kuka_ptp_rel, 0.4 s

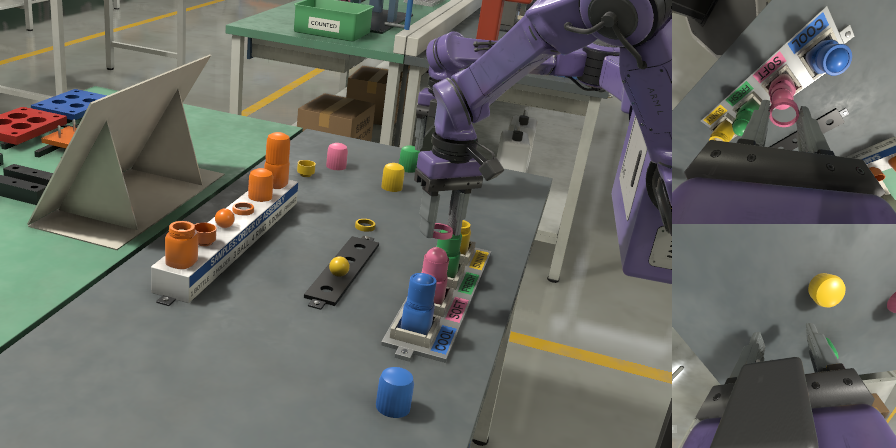R joints 84 77 95 100 -55 -110 -26, 483 -415 104, 0 1 -100, 100 -10 -1, 61. L joints 153 14 33 120 -20 -57 12, 404 104 151, 0 0 -100, 80 59 0, 39. Torso joints 704. Base. Camera 318 1276 682, 19 -88 -42, -96 -25 9

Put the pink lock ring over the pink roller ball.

R: PTP_REL {A1 -2.74, A2 -3.83, A3 2.85, A4 -20.52, A5 -1.31, A6 0.62, A7 -17.10}
L: PTP_REL {A1 -0.31, A2 -0.39, A3 0.04, A4 -0.15, A5 -0.12, A6 0.35, A7 0.06}
L: GRIP(31.4)
